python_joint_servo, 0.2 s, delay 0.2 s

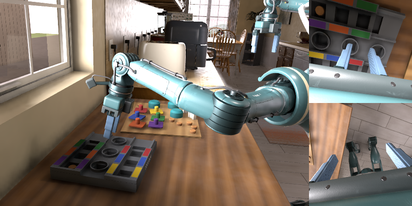R joints 146 12 -116 75 -35 97 -127, 413 -47 299, 0 0 -100, 0 -100 0, 110. L joints 84 116 -71 87 86 -92 26, 207 711 88, 12 18 -98, 82 -58 0, 37. Torso joints 246. Base. Camera -530 900 416, 87 -39 -30, -39 -92 4
right.servo_j([2.556, 0.210, -2.026, 1.306, -0.616, 1.701, -2.216])
right.gripper.move(0.110)
left.servo_j([1.460, 2.020, -1.239, 1.512, 1.504, -1.606, 0.448])
left.gripper.move(0.037)
torso.move(0.246)
base.move(0.000, 0.000, 0.000)

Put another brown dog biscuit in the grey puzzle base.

right.servo_j([2.556, 0.212, -2.027, 1.308, -0.616, 1.699, -2.215])
left.servo_j([1.434, 1.993, -1.206, 1.811, 1.542, -1.651, 0.778])
